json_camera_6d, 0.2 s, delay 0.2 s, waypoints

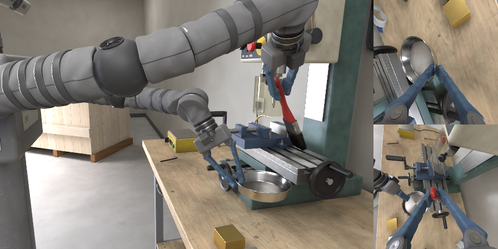R 242 -86 708, 19 58 79, 88 -46 13, 13. L 143 160 772, 50 86 -1, -79 47 39, 4. Camera 418, 1 -98 -21
{"right": {"position": [0.242, -0.086, 0.708], "rotation": [-0.442, -0.672, 0.594, 0.876, -0.465, 0.125], "gripper": 0.013}, "left": {"position": [0.143, 0.160, 0.772], "rotation": [-0.344, 0.191, -0.919, -0.792, 0.466, 0.394], "gripper": 0.004}}

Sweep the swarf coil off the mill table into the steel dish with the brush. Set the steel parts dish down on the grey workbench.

{"right": {"position": [0.238, -0.087, 0.717], "rotation": [-0.445, -0.671, 0.592, 0.874, -0.469, 0.126], "gripper": 0.000}, "left": {"position": [0.143, 0.160, 0.772], "rotation": [-0.343, 0.191, -0.920, -0.789, 0.473, 0.392], "gripper": 0.000}}
